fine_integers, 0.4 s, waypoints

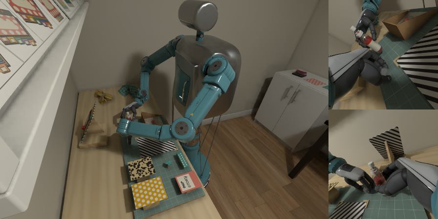R 460 8 893, 14 88 -45, 99 -15 1, 25, tips 16 26 124, 21 66 125, 4 66 126. L 478 113 834, 0 0 -100, -2 100 0, 22, tips 16 -26 124, 24 -63 125, 7 -63 125. Base. Camera 491 807 1550, -25 -77 -59, -96 29 3
46020,778,89290,-16786,-14539,-10434,2490,1554,2593,12418,2101,6582,12515,412,6582,12553,47770,11252,83365,302,-31393,-46,2186,1552,-2637,12409,2391,-6341,12536,651,-6306,12527,0,0,0

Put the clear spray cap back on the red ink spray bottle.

46016,777,89307,-16784,-14517,-10390,1039,1735,5290,11521,1994,4953,11959,489,5583,12147,47764,11251,83365,302,-31392,-45,427,1598,-3618,12235,2313,-5830,12419,606,-5786,12365,-6,5,0
